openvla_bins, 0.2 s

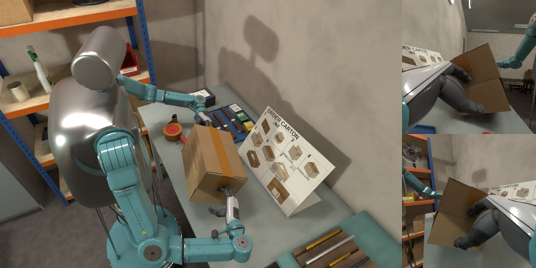R 60 259 989, -56 -7 83, 46 -86 23, 67, tips 15 4 125, 21 85 125, 4 88 125. L -4 12 1248, -29 93 -21, -70 -6 72, 68, tips 15 -4 124, 21 -85 126, 4 -90 125. Base. Camera 1795, -2 -72 -70

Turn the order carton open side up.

129 123 123 120 104 161 200 128 128 128 128 130 128 128 128 128 126 124 122 119 95 152 201 128 128 128 128 126 128 128 128 128 128 128 128
